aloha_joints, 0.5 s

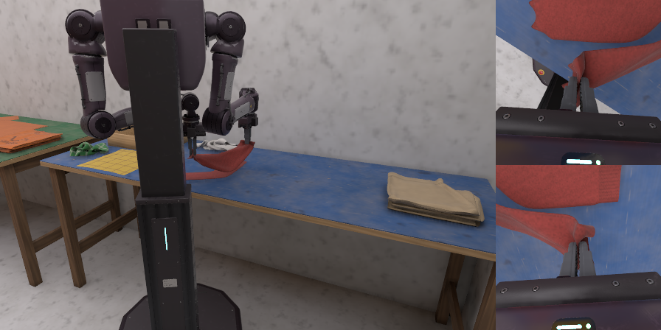R joints -9 -11 28 112 -30 -100 -60, 365 -318 142, 0 0 -100, 87 -49 0, 3. L joints -9 3 -53 107 -31 -101 85, 219 -75 143, 0 0 -100, 3 -100 0, 5. Torso joints 907. Base. Camera -1120 -161 576, 93 -10 -35, -10 -99 0
[-0.159, 0.044, -0.918, 1.866, -0.547, -1.762, 1.482, 0.04, -0.153, -0.188, 0.483, 1.949, -0.525, -1.750, -1.043, 0.03, 0.907, 0.000, 0.000, 0.000]

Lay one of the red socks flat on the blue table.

[-0.150, 0.049, -0.856, 1.837, -0.554, -1.724, 1.431, 0.06, -0.125, -0.137, 0.413, 1.869, -0.509, -1.716, -0.977, 0.01, 0.907, 0.000, 0.000, 0.000]
